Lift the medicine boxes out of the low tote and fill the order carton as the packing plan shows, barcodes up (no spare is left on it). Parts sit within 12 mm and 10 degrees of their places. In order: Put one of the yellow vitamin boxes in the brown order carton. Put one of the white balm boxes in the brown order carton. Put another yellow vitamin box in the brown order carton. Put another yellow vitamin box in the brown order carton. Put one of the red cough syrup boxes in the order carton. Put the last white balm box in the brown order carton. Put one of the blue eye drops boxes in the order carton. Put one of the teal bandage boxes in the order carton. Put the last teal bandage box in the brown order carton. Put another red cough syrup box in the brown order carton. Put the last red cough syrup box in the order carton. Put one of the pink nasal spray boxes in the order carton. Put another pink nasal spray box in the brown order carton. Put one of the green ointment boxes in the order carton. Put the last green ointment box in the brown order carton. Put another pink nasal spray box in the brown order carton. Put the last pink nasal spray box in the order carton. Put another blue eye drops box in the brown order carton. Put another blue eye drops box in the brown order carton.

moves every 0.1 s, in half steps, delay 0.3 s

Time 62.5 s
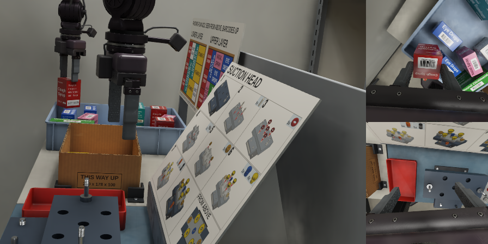C512 R479550449500600500533500406110e437463392 L413558637500600500572500430054e343469630

L532490401500522500500e546482502
L532500395500524500500e557482501
L535500395500524500500e567478499
L532502395500524500500e577474493
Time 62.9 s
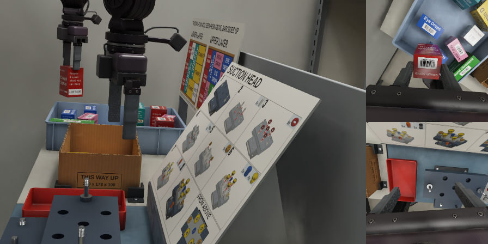C512 R479550449500600500533500406110e437463392 L418549623500600500563500422054e345467630

L533502397498524499500e583476487
L535502395498522499500e589468479
L532504395498522499500e593470472
L532502398500524500500e597484464
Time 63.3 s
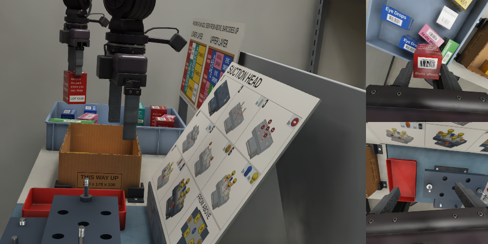C512 R479551449500600500533500406110e437463392 L427550597500600500545500411054e364461629

L533502397500524500500e596490459
L532502398498522499500e590490451
L530502407498522499500
L522500429500518500500
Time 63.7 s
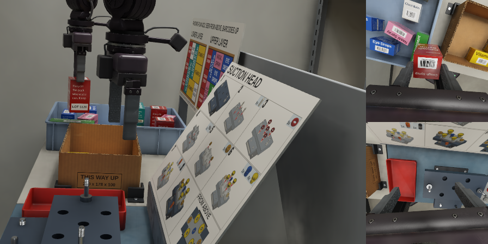C512 R479550449500600500533500406110e437463392 L434551577500600501530501405054e380456624

L511500454500510500500
L505498478498504499500
hold
hold
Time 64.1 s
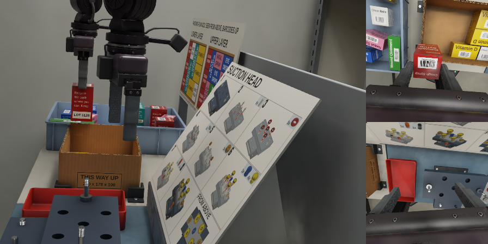C512 R479551448500600500533500406110e437463392 L440552558500600501516501401054e397455613

hold
hold
hold
hold
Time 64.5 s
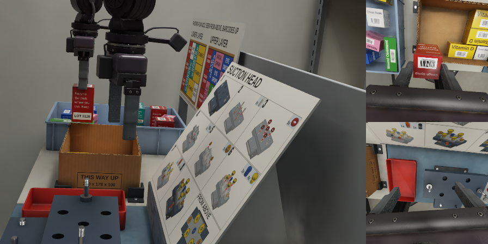C512 R479550449500600500533500406110e437463392 L440552557500600500515500401054e399455612

L495498503
hold
L497498503
hold
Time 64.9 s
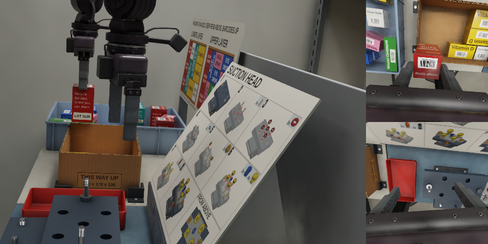C512 R479551448500600500533500406110e437463392 L440552557500600500515500401054e399455612

hold
L497508500
L496522499500502500500
L497540500
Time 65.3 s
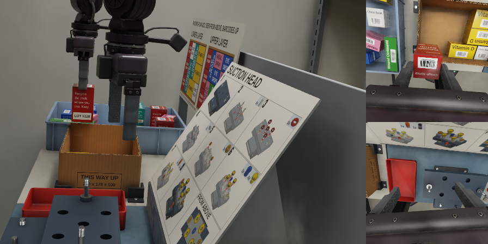C512 R479551448500600500533500406110e437463392 L440552557500600500515500401054e399455612

L499554502
L497562500
L496562502
L496556502
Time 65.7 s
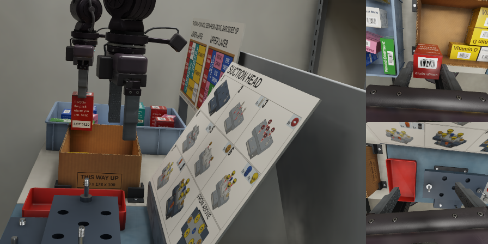C512 R479550448500600500533500406110e437463392 L440559557500600500515500401054e400458612

L495550503
L495536503e507514495
L493520505
L496506502
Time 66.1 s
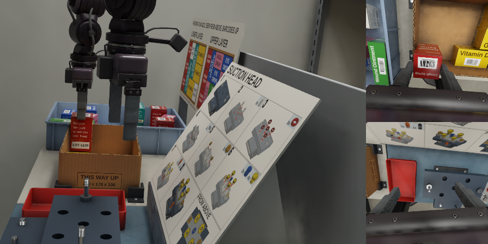C512 R479551448500600500533500406110e437463392 L440573557500600500515500401054e403466610

L496500502
hold
hold
L499500502501500498514
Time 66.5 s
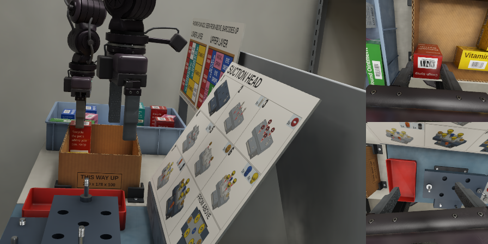C512 R479551448500600500533500406110e437463392 L439577557500600500514500401054e404468610

L499500502501500498506
hold
hold
hold
L496498502
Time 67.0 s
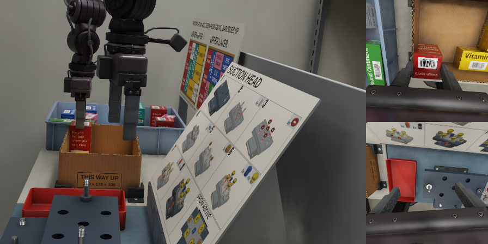C512 R479551448500600500533500406110e437463392 L440577557500600500514500401054e404468610

hold
hold
L497498500
L497492500
L499482504500500500504
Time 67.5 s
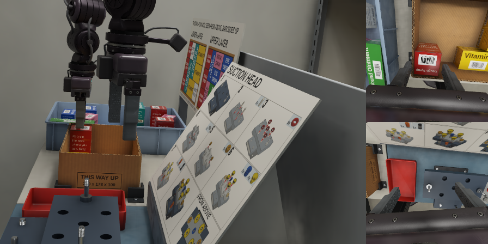C512 R479551448500600500533500406110e437463392 L439577558500600500514500401060e404468610

L505470525
L512464550
L523472575
L528486593
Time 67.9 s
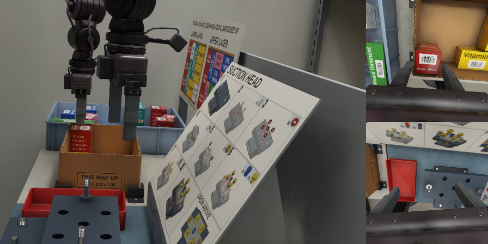C512 R479551448500600500533500406110e437463392 L440574558500600501514501401060e403467610

L530494600
L532498601500502500500
L532502598
L530506594e496496502
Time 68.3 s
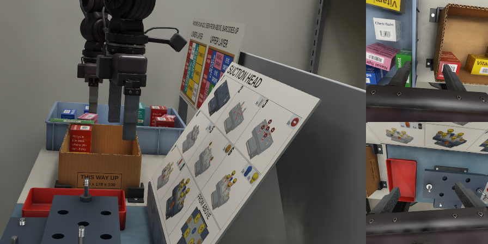C512 R479550448500600500533500406110e437463392 L446570576500600500515500401064e396463616

L523520580
L519534561
L508550533
L502556510
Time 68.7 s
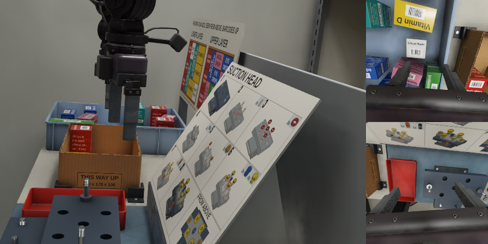C512 R479551449500600500533500406110e437463391 L453571597500600500514500401064e392463618

L497546500
L496530499
L497516497
L497504500
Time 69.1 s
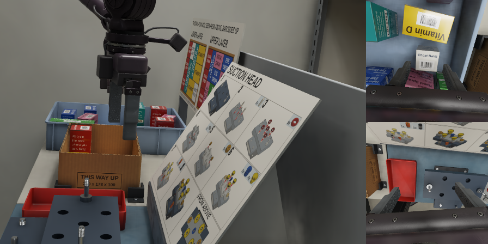C512 R479550449500600500533500406110e436464391 L455582603500600500514500401064e395468617

hold
hold
L497506500
L496514499
L496522499e503530497
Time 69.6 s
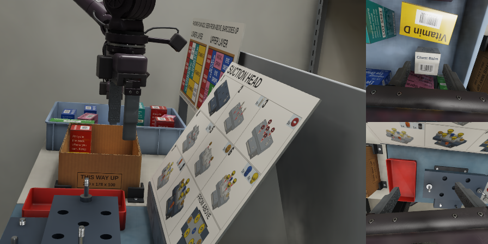C512 R479550448500600500533500406110e436464391 L455585603500600500514500401064e396471616

L497526500
L496524502
L497516500
L497506500500500500500
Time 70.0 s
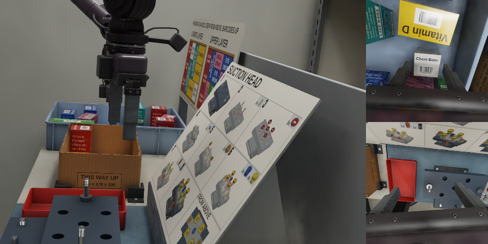C512 R479550448500600500533500406110e437463392 L455589603500600500514500401064e396475616

hold
hold
L497498500500500500483
hold
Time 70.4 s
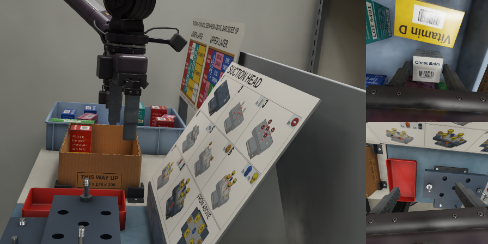C512 R479551449500600500533500406110e437463392 L455592603500600500514500401064e396476616

hold
hold
hold
hold
hold
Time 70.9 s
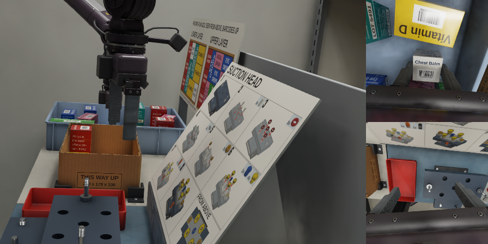C512 R479550449500600500533500406110e437463391 L455592603500600500514500401053e396476616

hold
L498478499
L498454499
L497430500
L497414500
L497406500
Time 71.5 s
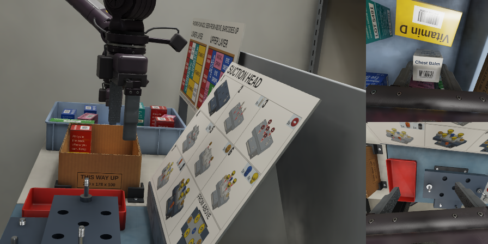C512 R479551449500600500533500406110e437463391 L455589603500600500514500401053e396475616

L498410496
L505430473
L510454448e523476483
L520476422
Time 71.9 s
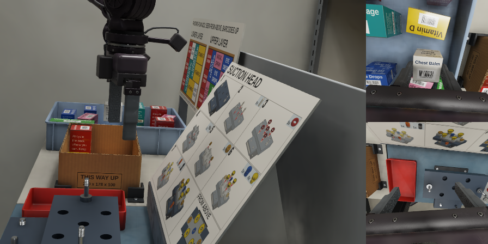C512 R479550449500600500533500406110e437463391 L455570603501600500513500401053e391467620

L524494405
L523504396
L523504396498498499500
L522504398
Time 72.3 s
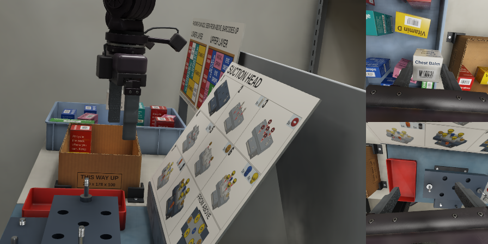C512 R479550449500600500533500406110e437463392 L458562590500600500514500401053e394461617

L524506399
L522506403e556506432
L520504409e548504435
L515502431e536510446
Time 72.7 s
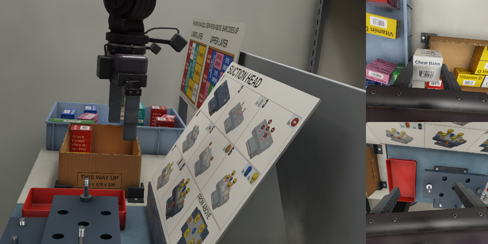C512 R479551448500600500533500406110e437463391 L464563567500600500514500401053e406464607

L509502455e523510464
L503500481
hold
hold
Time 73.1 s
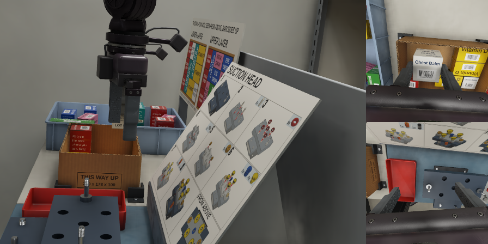C512 R479550448500600500533500406110e437463392 L469564549500600500514500401053e416465594

L497496500
hold
L497498500
L497504500
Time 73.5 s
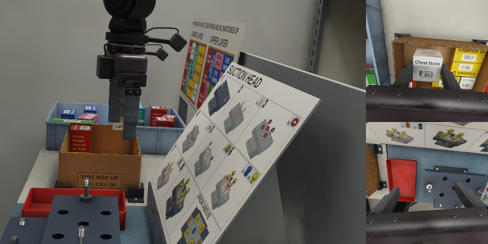C512 R479550449500600500533500406110e437463392 L469565547500600500514500401053e417466592

L497514500
L497532500
L497554500
L497566500
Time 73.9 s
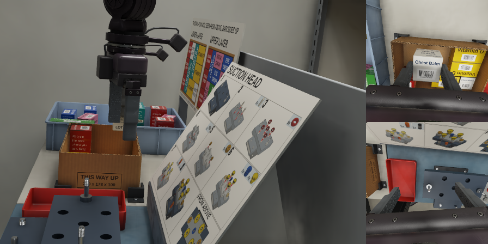C512 R479551448500600500533500406110e437463392 L469565547500600500514500401053e417466592

L497570503
L499566502
L499562502
L500550503
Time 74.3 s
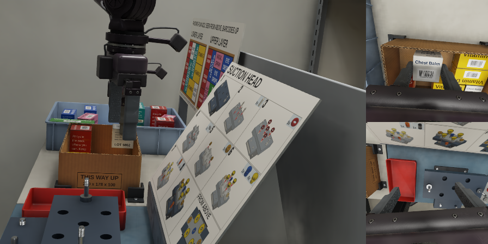C512 R479551448500600500533500406110e437463392 L469578547500600500514500401053e419472590

L499532502
L499516502
hold
hold
